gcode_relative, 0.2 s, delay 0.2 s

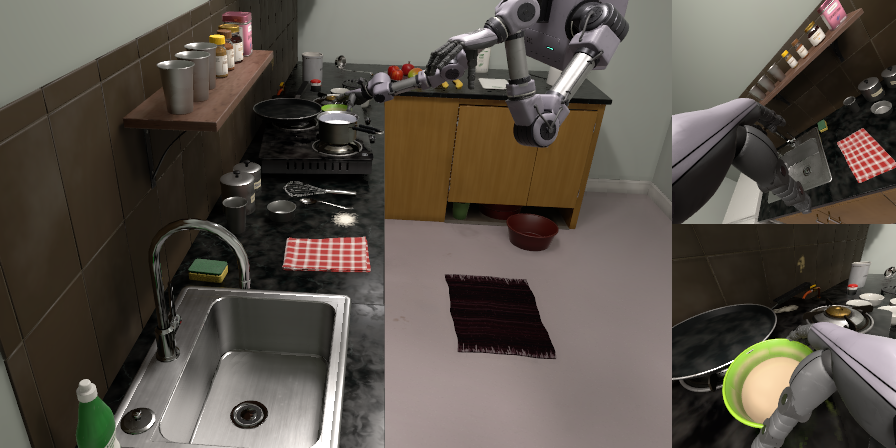R 554 -698 993, 65 12 -75, 19 -98 1, 96, tips 15 -28 116, 27 117 117, 5 109 123, -15 98 122, -40 105 101. L 524 328 1399, 32 10 -94, -94 12 -31, 96, tips 15 12 123, 26 -105 124, 5 -106 125, -16 -106 122, -40 -102 103. Base. Camera 1143 1675 1762, -21 -85 -47, -97 23 2

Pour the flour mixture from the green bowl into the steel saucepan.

T1 G91 G1 X-2.0 Y0.2 Z1.0
